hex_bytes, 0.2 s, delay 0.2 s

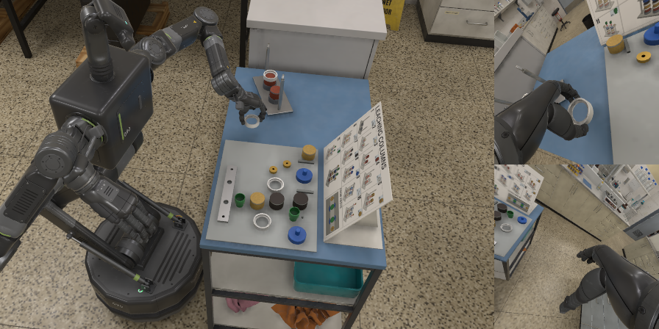R -239 856 562, 0 100 0, 95 0 -32, 96, tips 15 -12 123, 21 106 124, 4 106 125, -13 107 122, -28 104 102. L 59 1201 1258, 0 100 0, -93 0 -37, 52, tips 15 -13 124, 24 -81 125, 6 -80 125, -10 -42 56, -22 -42 51. Base. Camera 1283, 3 76 65, 100 -3 0

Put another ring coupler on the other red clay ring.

8027FC7FE8008008000008008008008008008008008008008008008008008008006156977968008008009AD800800800800800800800800800800800800800800800800800800
